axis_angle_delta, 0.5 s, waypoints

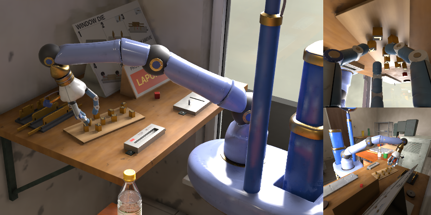R 502 291 67, -19 -38 -91, 57 -80 21, 33, tips 0 -25 147, 21 12 147, -21 12 147. Base. Camera -690 1370 911, 56 -69 -45, -77 -64 2

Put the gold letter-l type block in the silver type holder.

position: -0.1 -0.4 -3.3; rotation: 0.00 0.00 1.00 0.5; gripper: 3.3; thumb: 0.0 0.0 0.0; index: 0.0 0.0 0.0; middle: 0.0 0.0 0.0
